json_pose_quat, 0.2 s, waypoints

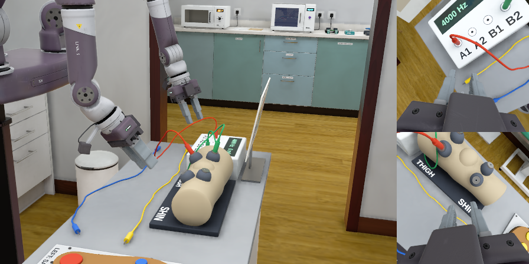R 462 -173 920, 55 25 -80, 73 -60 32, 31. L 482 276 908, 38 -6 -92, -70 -67 -25, 31. Base. Camera 781 -1132 1323, -19 93 -31, 98 20 2
{"right": {"position": [0.462, -0.173, 0.920], "rotation": [0.020, 0.836, 0.447, 0.319], "gripper": 0.031}, "left": {"position": [0.482, 0.276, 0.908], "rotation": [0.052, -0.894, 0.402, -0.189], "gripper": 0.031}, "base": [0.000, 0.000, 0.000]}

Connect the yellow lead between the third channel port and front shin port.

{"right": {"position": [0.459, -0.207, 0.912], "rotation": [0.038, 0.847, 0.473, 0.241]}, "left": {"position": [0.467, 0.283, 0.904], "rotation": [0.073, -0.883, 0.443, -0.133]}}
